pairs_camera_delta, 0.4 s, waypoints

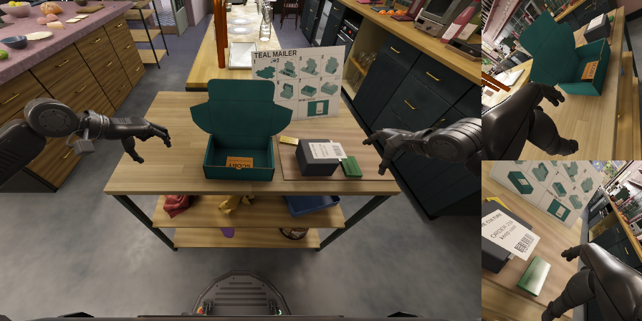R 431 -15 584, 0 57 82, 4 -82 57, 96, tips 15 -12 123, 23 106 124, 7 106 125, -10 40 66, -22 39 59. L -259 -29 540, 13 56 82, -75 59 -29, 73, tips 15 -3 124, 24 -90 126, 7 -90 125, -10 -40 66, -21 -39 60. Base. Head 0 49. Camera 1401, 0 -64 -77

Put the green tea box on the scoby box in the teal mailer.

R: position x=-21 y=+27 z=+75 rotation rx=-4.7 ry=+0.1 rz=+0.3 thumb thumb_x=+0 thumb_y=+0 thumb_z=+1 index index_x=+0 index_y=-1 index_z=+1 middle middle_x=+0 middle_y=+0 middle_z=+0 ring ring_x=+0 ring_y=+0 ring_z=+0 little little_x=+0 little_y=+0 little_z=+0 | L: position x=+0 y=-1 z=+2 rotation rx=-0.1 ry=+0.1 rz=+0.0 grip=+1 thumb thumb_x=+0 thumb_y=+0 thumb_z=+0 index index_x=+0 index_y=+0 index_z=+0 middle middle_x=+0 middle_y=+0 middle_z=+0 ring ring_x=+0 ring_y=+0 ring_z=-1 little little_x=-1 little_y=+0 little_z=+0 | base forward=+0 left=+0 turn_left=+0.0 | head pan=+0.2 tilt=-0.1
